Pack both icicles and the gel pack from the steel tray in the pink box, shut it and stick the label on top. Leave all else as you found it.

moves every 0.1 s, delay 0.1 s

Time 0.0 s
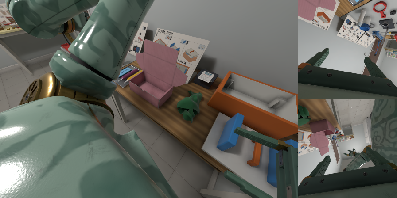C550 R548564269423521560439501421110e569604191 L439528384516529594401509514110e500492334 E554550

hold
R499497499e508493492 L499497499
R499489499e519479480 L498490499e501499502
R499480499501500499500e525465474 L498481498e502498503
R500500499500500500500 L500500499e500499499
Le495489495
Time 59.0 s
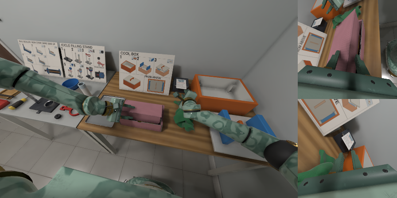C549 R558616368516538591533411531024e601581269 L477615333570565530483556419047e392525306 E511549

R509512529494496485500 L499504498
R506509518496497490500
R503507509497498495500
R501505504
R500502501
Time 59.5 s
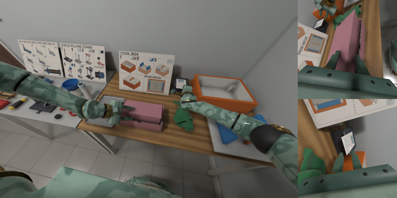C549 R562621383519542589509409541024e593575279 L477617332570563533483560422048e391528306 E511549

R500501500500500499500
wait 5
R499500499
hold
hold
hold
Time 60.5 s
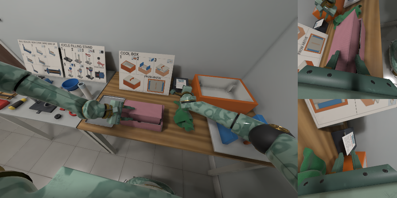C549 R562622383520542589508409541024e592575279 L477617332570563533483560422048e391528306 E511549

R499502504500500500516 L499501498496500501510
R499504509 L499502496492500502508
R498506512500499500500 L498502496489500503500
R498507512 L498503495485500504500
R500506513 L498504493483500505500
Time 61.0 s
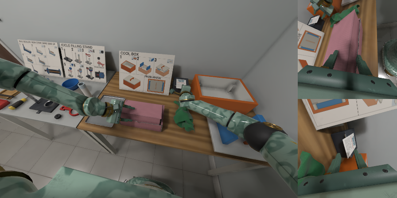C549 R561623386519542589508409541040e589575281 L477617331569567527482552417056e392526306 E511549

R500505514 L499504494482500505500
R501503514 L499504494481500504500
R502502513 L499505495481500504500
R503502512 L498507496482500504500
R502502509 L499509497484500504500
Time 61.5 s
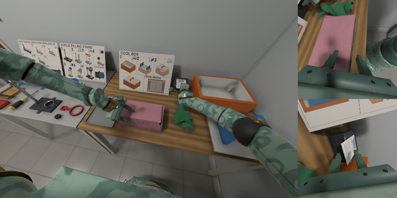C549 R562626394519542589508409541040e581575285 L476620328564577504480521404056e397522309 E511549

R501500505 L499510498487500504500e508510507
L500509499491500503500e505511505
L500506499495500501500e503507503
L500502499
L500493499
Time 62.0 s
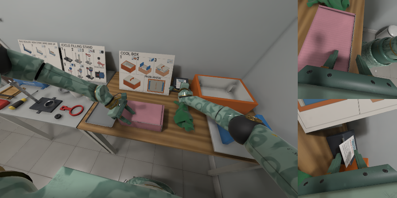C549 R562626396519542589508409541040e577574287 L476623328561579487479501402056e400526312 E511549

L498482501
L493470508500497499500
R500499499 L487466516500495498500
L481467523500494497500
L479470526499493497500
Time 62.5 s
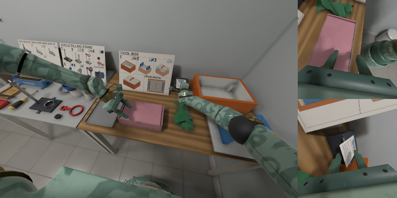C549 R562626396519542589508409541040e577574286 L472611332562578490484501401056e396519307 E511549

L479472526499493497500
L480474524500494497500
L483479520500495497500
L488484515500496498500
L494491508500497499500
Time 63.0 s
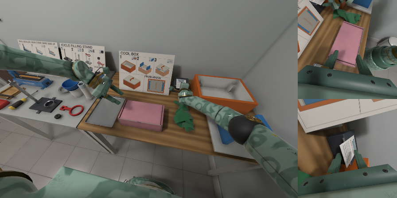C549 R562627396519542589508409541040e577574286 L463598344567574496494500400056e388515300 E511549

hold
L500500500
hold
R500499499500500500460
R500497499
R500495500
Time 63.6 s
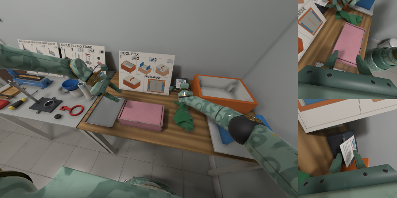C549 R562627396519542589508409541036e577574286 L461596346568573498497500400056e388515299 E511549

R500494500
R500496499
R500495499 L500499499
R500494498
R499487497
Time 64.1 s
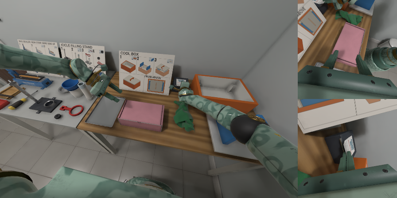C549 R562624396519542589508409541000e579573286 L461596346568573498497500400056e388515299 E511549

R499477495e517489500
R499469495500499500500
R497466494499497500500
R491465490496490499500
R484465485493483498500
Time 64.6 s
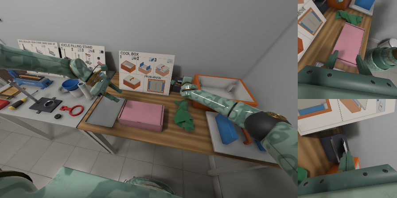C549 R561611394516543589507410543000e587568286 L461596346568573498497500400056e388515299 E511549

R478467480491478498500
R474469477490475498500
R471473474490474498500e523457496
R469477472491473499500e517458497
R467482470493473500500e512463497
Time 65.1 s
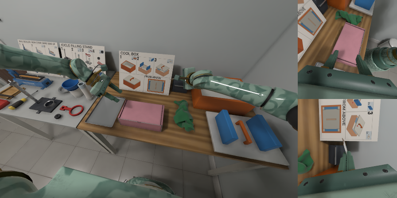C549 R549595382483557580483418554000e602551283 L461596346568573498497500400056e388515299 E511549

R464485467494472502500e508469497
R461490463496472502500e506475497
R458492460499472503500
R456496458501473503500
R455497456502473503500
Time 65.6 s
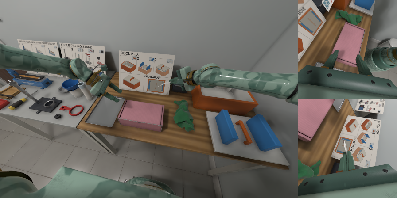C549 R529589364446561559460420545000e607536282 L461596346568573498497500400056e388515299 E511549

R455498455502472502500
R457498456503472502500
R462499460502474501500
R469500465501476500500
R478500475500481500500
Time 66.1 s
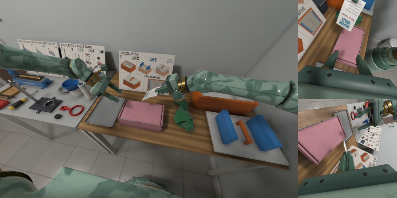C549 R508589342424558530446418520000e606542282 L461596346568573498497500400056e387515299 E511549

R486500484500487500500
R493499492500493500500
R497500496
R499500498499499500500
hold
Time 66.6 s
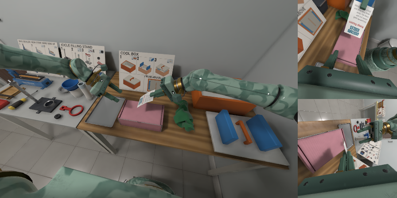C549 R502589336420558516443418511000e603548283 L461596346568573498497500400056e387515299 E511549

R500499500
hold
R500500499
R500505499e500525497 L500505500e504501503
R500514500e498552495 L500515500499500500500e508504507
R501524501e496564495 L500523500e510508509
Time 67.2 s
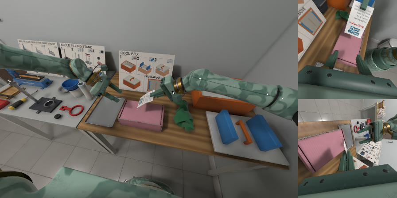C549 R502589336420558516443418511000e603551283 L461596346568573498497500400056e388515299 E511549

R501527501500500501500e495559496 L501525500e509511509
R500525500e496551497 L500523500e507512508
R500518499e497542500 L500518499e506510506
R500510499e498532503 L500510498e505505502
Re498518502 Le504500500
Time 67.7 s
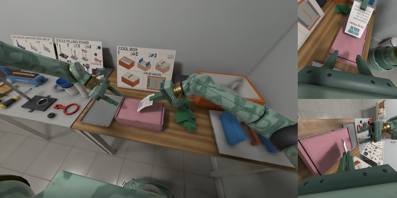C549 R501591332420557515444418511000e600569277 L460598342568574498497500400056e391509299 E511549

hold
hold
L499501499500500499500
hold
R499504500 L504500499500500500464
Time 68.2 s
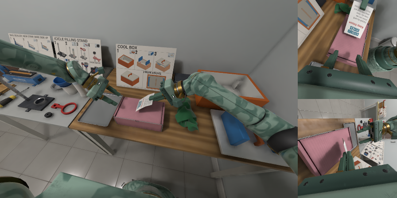C549 R501588331420557516444418511000e599571276 L460595340568574498497500400056e392506297 E511549

R496511500 L514501496
R494519501 L524503494
R494523501 L529505493500499500500
R495523501 L530507493
R497523500 L530510492501499499500
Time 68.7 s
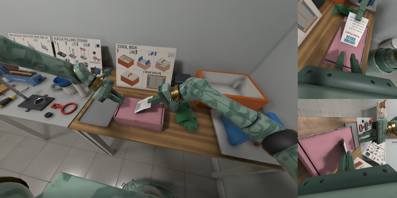C549 R499596331419557515444418511000e597574275 L468597338568573498497500400020e396506301 E511549

R499524500500501499500 L526513494
R500522500 L518517495
R500516500 L510517497
R500508500 L504515499
L500513500
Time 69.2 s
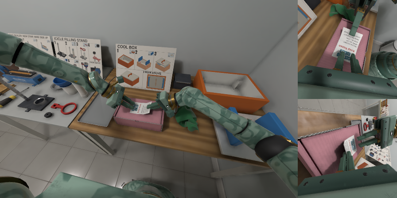C549 R498607331420558516443418511000e594580273 L480605335569573499498500400020e401512307 E511549

L499510500
L500506499
L500506499
hold
hold
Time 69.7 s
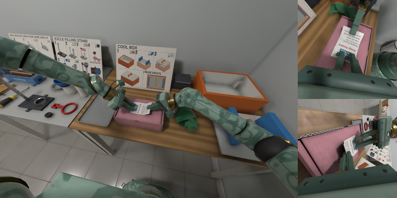C549 R498608332420558516443419511000e594580273 L480608336569572499498501400020e401515308 E511549

R500498499500500501514 L500505499
L500504499
hold
R503499499 L500503500
R511496498 L502496499
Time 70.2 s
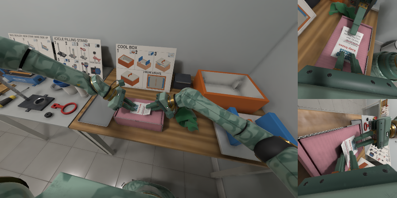C549 R498607331420558516443418510014e594580273 L480608336569572499498501400020e401515308 E511549

R520492496 L507490498
R527485495 L518490496
R530479493 L525496494
R529475494 L519506495
R527473495 L509513498
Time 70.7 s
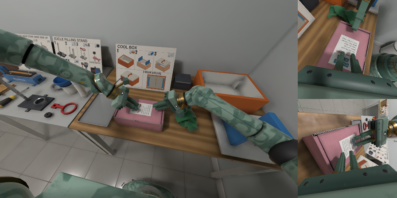C549 R508602329420557517444418511014e603577269 L487605334569573499498501400020e406512310 E511549

R526471495 L502510500
R500499499500500500500 L500499499
hold
hold
L499500500
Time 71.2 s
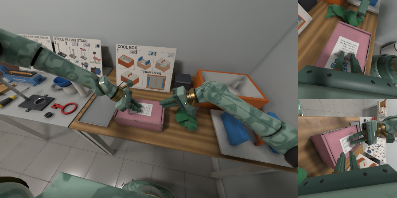C549 R514596328420557517444418511014e607574267 L489608334569573499498500400020e407515311 E511549

R500500499
R499500500500500500540
R503496499500500500540 L502497499
R510490497500500500540 L505493499500500501500
R517483496500500500536 L509491498
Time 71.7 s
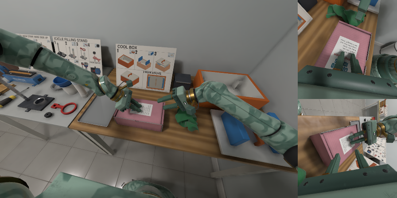C549 R515595328420557517444418511055e608573266 L489607334569573499498500400020e407514311 E511549

R521478495 L512493497
R522476495 L513497497499500500500
R522476495500499500500 L513499497
R520479496 L512502497
R516483496 L511505498e503508505
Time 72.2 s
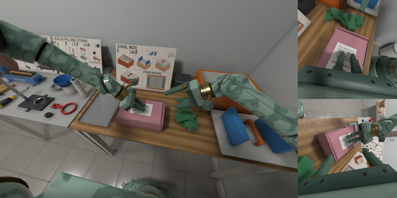C549 R524586326420557517444418511091e615567263 L494605333568573498498500400020e413512312 E511549

R510489497 L507505499e501509503
Le499505501
hold
hold
R500500500
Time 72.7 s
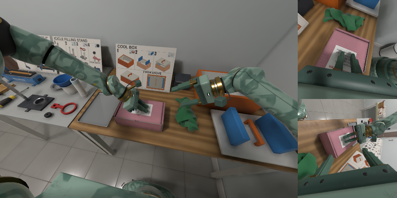C549 R530580325420557516444418511091e618564261 L498606332568573498498500400020e414514314 E511549

L500500499
L500501499
L500502499
L500502500
L500502500
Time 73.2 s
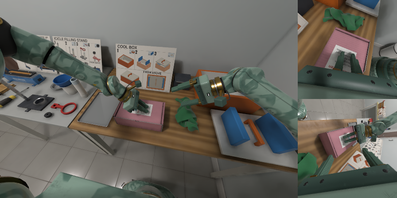C549 R530580325420557516444418511091e618564261 L498607332568573498498500400020e414515314 E511549

hold
L500502499
L500503499
L500500500
hold
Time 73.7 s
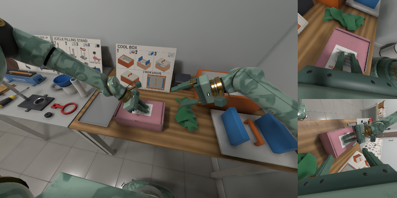C549 R530580325420557516444418511091e618564261 L498608332568573499498500400020e414516314 E511549

hold
L500500499
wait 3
L500501499
hold
L500502499
hold
hold
L498491499500500501540
L496479499500500501540
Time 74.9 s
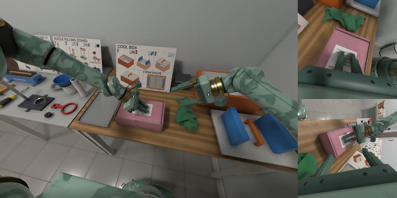C549 R530580325420557516444418511091e618564261 L498608332568573499498500400020e413516314 E511549

L489468501500500500540
L481466503500500500530
L472468505
L467471506e474483477
L463475507e472487476
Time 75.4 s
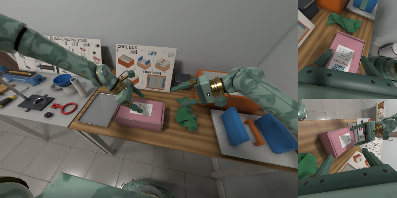C549 R530580325420557516444418511091e618564261 L492595333568573499498500400090e408503307 E511549

L461477507e475489476
L462479507e477491477
L465480507
L471483506
L477488504
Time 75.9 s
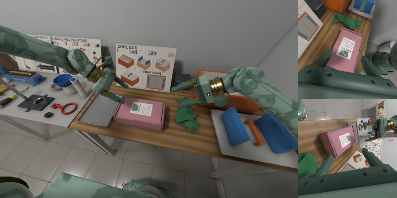C549 R530580325420557516444418511091e618564261 L471581337568573499498500400090e394498294 E511549

L487494502
hold
hold
L500499500
hold
